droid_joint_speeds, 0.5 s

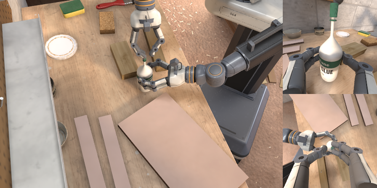R joints 29 103 88 22 -95 31, 556 -345 1076, 30 27 -92, 56 -82 -6, 10, tips 0 -15 144, 12 11 145, -12 12 144. L joints -34 73 126 87 -36 -8, 559 -345 961, 30 -92 -26, -95 -32 0, 44, tips 0 32 145, 12 -28 146, -12 -30 146. Torso joints 673. Camera 1106 -106 1780, -49 -22 -85, -47 88 5

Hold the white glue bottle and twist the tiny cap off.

[-0.25, 0.05, -0.062, -0.53, 0.26, 1.42, 0.79, 0.000, 0.000, 0.000, 0.000, 0.000, 0.000, 0.000, 0.000, 0.000, 0.00, 0.00, 0.000, 0.00, 0.00, 0.00, 0.77, 0.000, 0.000, 0.000, 0.000, -0.001, 0.002, 0.000, 0.000, 0.000, 0.000]
